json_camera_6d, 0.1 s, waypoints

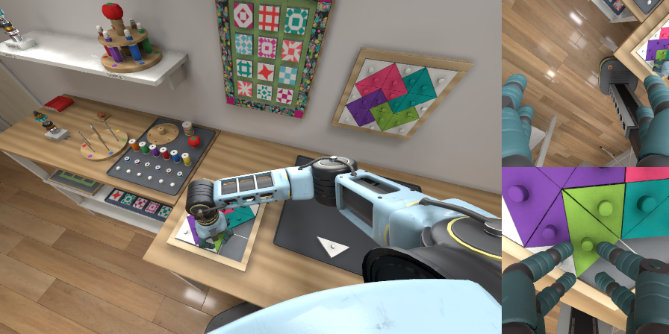R -108 224 634, 4 69 73, 93 -30 23, 22, tips 19 -19 131, 19 19 131, -19 18 131, -19 -18 131. L -515 -57 210, 0 61 79, 93 -28 22, 112, tips 19 66 131, 19 -66 131, -19 -66 131, -19 66 131. Base. Head -21 52. Camera 684, 0 -61 -79
{"right": {"position": [-0.108, 0.224, 0.634], "rotation": [-0.374, -0.665, 0.647, 0.927, -0.297, 0.229], "gripper": 0.022, "thumb": [0.019, -0.019, 0.131], "index": [0.019, 0.019, 0.131], "middle": [-0.019, 0.018, 0.131], "ring": [-0.019, -0.018, 0.131]}, "left": {"position": [-0.515, -0.057, 0.210], "rotation": [-0.360, -0.736, 0.574, 0.933, -0.283, 0.222], "gripper": 0.112, "thumb": [0.019, 0.066, 0.131], "index": [0.019, -0.066, 0.131], "middle": [-0.019, -0.066, 0.131], "ring": [-0.019, 0.066, 0.131]}, "base": [0.000, 0.000, 0.000], "head": [-0.368, 0.908]}

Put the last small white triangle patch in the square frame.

{"right": {"position": [-0.107, 0.224, 0.635], "rotation": [-0.382, -0.664, 0.643, 0.924, -0.302, 0.236], "gripper": 0.022, "thumb": [0.019, -0.020, 0.131], "index": [0.019, 0.019, 0.130], "middle": [-0.019, 0.018, 0.131], "ring": [-0.019, -0.018, 0.131]}, "left": {"position": [-0.515, -0.057, 0.211], "rotation": [-0.360, -0.736, 0.573, 0.933, -0.283, 0.222], "gripper": 0.112, "thumb": [0.019, 0.066, 0.131], "index": [0.019, -0.066, 0.131], "middle": [-0.019, -0.066, 0.131], "ring": [-0.019, 0.066, 0.131]}, "base": [0.000, 0.000, 0.000], "head": [-0.360, 0.904]}
